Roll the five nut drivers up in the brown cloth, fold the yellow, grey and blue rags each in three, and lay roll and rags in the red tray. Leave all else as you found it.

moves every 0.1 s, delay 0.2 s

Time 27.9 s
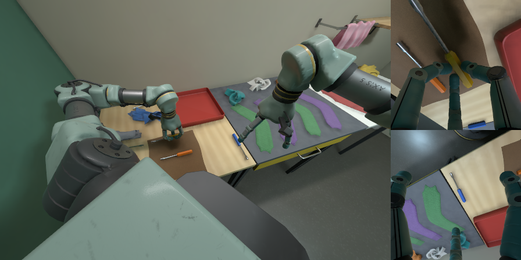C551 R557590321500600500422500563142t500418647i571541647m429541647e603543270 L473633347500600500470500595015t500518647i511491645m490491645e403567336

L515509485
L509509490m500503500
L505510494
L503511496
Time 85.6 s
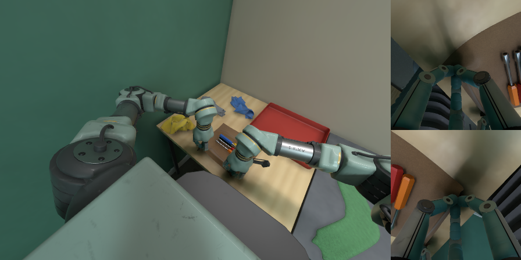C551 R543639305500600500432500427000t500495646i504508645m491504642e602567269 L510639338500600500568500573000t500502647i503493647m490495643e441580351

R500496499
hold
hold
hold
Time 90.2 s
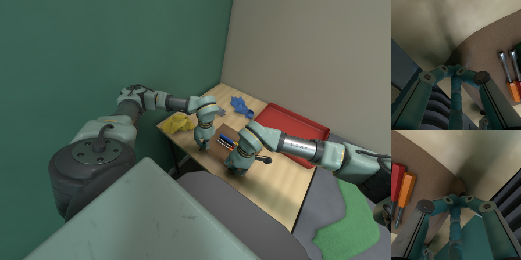C551 R545639307500600500432500427000t500495646i504509645m492503642e602567269 L511638339500600500568500573000t500502647i503493647m490495643e442580351

L499502498
hold
hold
hold
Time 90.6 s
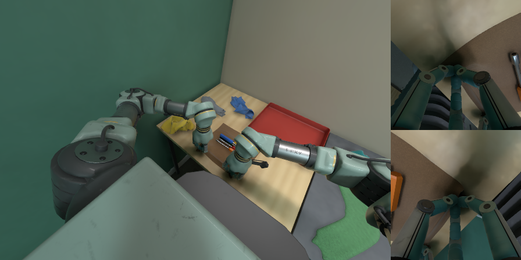C551 R543642306500600500432500427000t500495646i503509645m492503642e601570268 L509642337500600500568500573000t500502647i503493647m490495643e440582350

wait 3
Rt500518488i481482483m514493491 Lt500480486i476518479m515508490
Rt500505494i493489492m505499497 Lt500495493i490510489m506503496
Rt500488499i510499499m493506503 Lt500514500i509499497m494496502
R500499498t500482501i517504502m488509505 Lt500520500i517494500m489493504
Rt500482502i519506503m486511506 Li519493501m487491505
Rt500489501i512505502m491506503 Lt500511500i512495502m492495503
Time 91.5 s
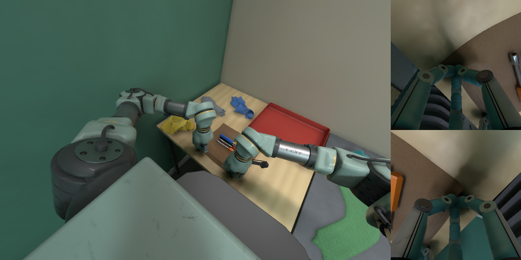C551 R543642306500600500432500427001t500492645i504507644m491503641e601570268 L509642337500600500568500573000t500505646i505494645m490496642e440582350

Rt500497500i505502501m497502501 Lm497498501
Lt500502500
Rt500501500
Ri499500500
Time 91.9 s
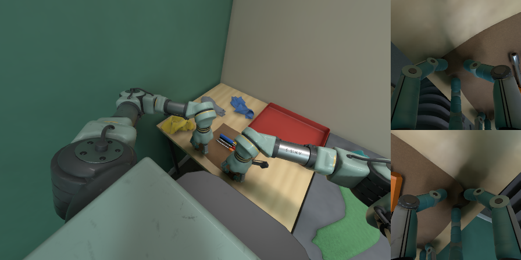C551 R543643306500600500432500427033t500475646i521512647m479513647e601570268 L509642337500600500568500573032t500524646i521488646m479488647e440582350

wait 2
R500493499t500501500i497498499m502498499 L500493499t500499500i499500500m502501500
R501488500t500506498i491495497m508495497 L501488499t500494498i492504497m508505497
R502479501t500502499i496498498m503498498 L502480501t500498499i497501499m503502499
R504476502t500507497i491495496m509495496 L504476502t500493497i491505496m509505496
R510475508t500499502i504502502m497502502 L510475508t500502502i502499502m497498502
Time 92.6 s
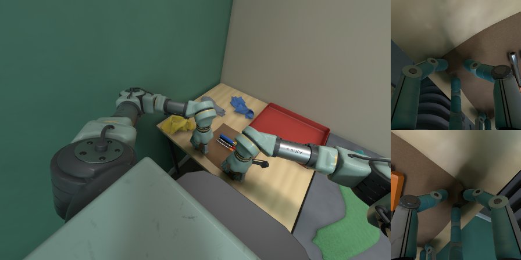C551 R543641306500600500432500427027t500477646i518511646m481511646e601569269 L509641337500600500568500573029t500522646i519489646m481489646e440581350

R516480514 L517479515t500502502
R525487522t500497502 L525487524
R530493527 L532493531
R535496532 L536496535
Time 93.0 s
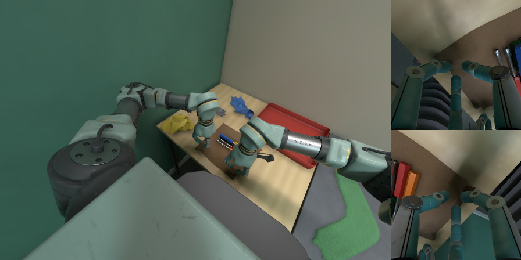C550 R544630311500600500431500427023t500479646i516510646m483510646e600560270 L510630343500600500569500573024t500521646i517490646m483490646e441573355

R537497533 L537496537
R537497534 L537496537
R536497533 L537497537
R535496532 L536497535
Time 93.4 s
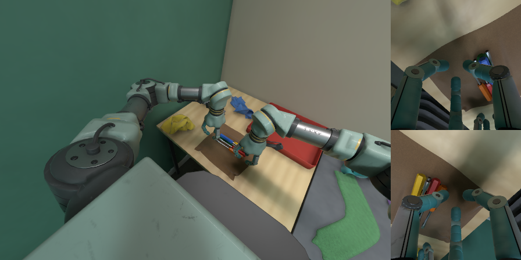C551 R558631320500600500432500427027t500479647i519511647m481511647e604560268 L524631353500600499568500573027t500522647i518489647m481489647e454575354

R534497530 L534497534
R529501526 L529500529
R522505520 L523505522
R514512512 L515511514
